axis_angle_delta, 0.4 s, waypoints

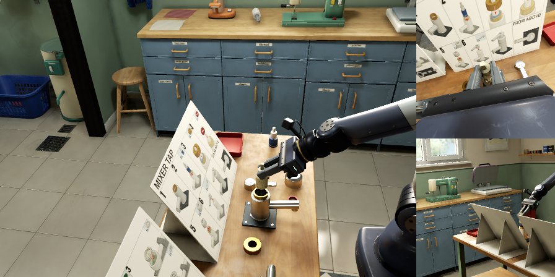R 443 -133 978, 79 -10 -61, -13 -99 -1, 22. Camera 501 655 1649, 9 -81 -58, -100 -7 -6

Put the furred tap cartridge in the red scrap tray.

position: 0.6 -14.1 0.7; rotation: -0.05 0.02 -1.00 4.0; gripper: 0.0
